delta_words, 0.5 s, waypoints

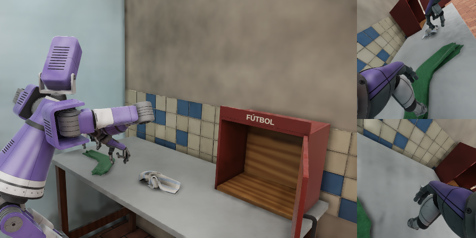R -296 603 1497, 2 100 1, 95 -3 32, 47, tips 15 15 125, 23 78 125, 6 78 125, -10 40 66. L -517 623 1762, 3 100 2, -99 3 11, 69, tips 15 -5 124, 24 -89 125, 6 -89 125, -10 -40 66. Base. Camera 695, 1 23 97, 100 -3 0

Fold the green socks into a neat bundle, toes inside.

R right 146 near 70 cw 4 tipleft 1 close 1t500500500m500500500r500500500 L right 41 near 97 tipaway 1 cw 32 tipleft 2 close 1t500500500i500501500m500500500r500500499
